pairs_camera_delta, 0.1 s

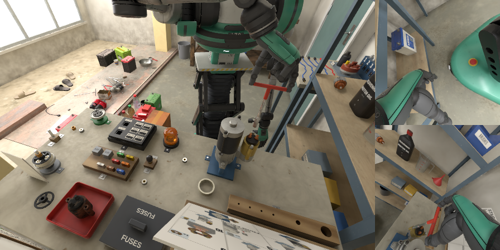R 223 -109 466, -1 73 68, 93 25 -26, 55, tips 15 -1 125, 15 93 126, 6 45 63, -10 43 56, -22 42 51. L 497 101 1281, -3 30 95, -5 -95 30, 96, tips 15 12 123, 21 -106 124, 4 -106 125, -13 -107 122, -28 -104 102. Base. Camera 1447, 1 -72 -70

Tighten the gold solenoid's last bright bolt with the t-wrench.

R: position x=-3 y=-9 z=-6 rotation rx=-2.1 ry=+5.3 rz=+3.8 grip=-15 thumb thumb_x=+1 thumb_y=+29 thumb_z=+0 index index_x=+2 index_y=-29 index_z=-1 middle middle_x=+0 middle_y=+0 middle_z=+0 ring ring_x=+0 ring_y=+0 ring_z=+0 little little_x=+0 little_y=+0 little_z=+0 | L: position x=+0 y=+0 z=+0 | base forward=+0 left=+0 turn_left=+0.0
